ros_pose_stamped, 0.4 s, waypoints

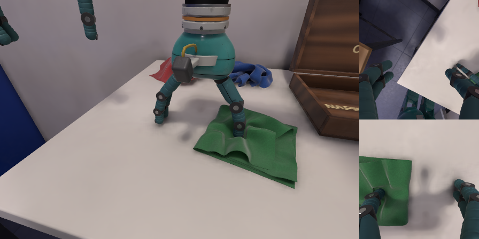R 447 53 18, 0 0 -100, 12 99 0, 126, tips 0 -72 145, 12 71 146, -12 71 146. L 426 283 160, 0 1 -100, 49 -87 -1, 96, tips 0 57 146, 12 -56 146, -12 -56 147. Base. Head 14 34. Camera 194 22 196, 80 20 -57, 25 -97 0
right_pose: {position: {x: 0.4475, y: 0.0529, z: 0.0177}, orientation: {x: 0.060, y: 0.998, z: 0.002, w: 0.002}}
right_gripper: {position: 0.1260}
right_thumb: {thumb_x: 0.0000, thumb_y: -0.0722, thumb_z: 0.1453}
right_index: {index_x: 0.0115, index_y: 0.0707, index_z: 0.1463}
right_middle: {middle_x: -0.0115, middle_y: 0.0711, middle_z: 0.1464}
left_pose: {position: {x: 0.4257, y: 0.2826, z: 0.1599}, orientation: {x: -0.968, y: -0.252, z: 0.001, w: 0.004}}
left_gripper: {position: 0.0959}
left_thumb: {thumb_x: 0.0000, thumb_y: 0.0573, thumb_z: 0.1456}
left_index: {index_x: 0.0115, index_y: -0.0557, index_z: 0.1464}
left_middle: {middle_x: -0.0115, middle_y: -0.0555, middle_z: 0.1468}
base: {forward: 0.0000, left: 0.0000, turn_left: 0.000}
head: {pan: 0.248, tilt: 0.601}

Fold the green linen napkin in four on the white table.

right_pose: {position: {x: 0.4421, y: 0.0082, z: 0.0158}, orientation: {x: 0.060, y: 0.998, z: -0.001, w: 0.002}}
right_gripper: {position: 0.1261}
right_thumb: {thumb_x: 0.0000, thumb_y: -0.0717, thumb_z: 0.1450}
right_index: {index_x: 0.0115, index_y: 0.0717, index_z: 0.1466}
right_middle: {middle_x: -0.0115, middle_y: 0.0720, middle_z: 0.1461}
left_pose: {position: {x: 0.4257, y: 0.2825, z: 0.1598}, orientation: {x: -0.968, y: -0.251, z: 0.001, w: 0.004}}
left_gripper: {position: 0.0961}
left_thumb: {thumb_x: 0.0000, thumb_y: 0.0568, thumb_z: 0.1455}
left_index: {index_x: 0.0115, index_y: -0.0558, index_z: 0.1463}
left_middle: {middle_x: -0.0115, middle_y: -0.0559, middle_z: 0.1468}
base: {forward: 0.0000, left: -0.0002, turn_left: 0.000}
head: {pan: 0.248, tilt: 0.599}
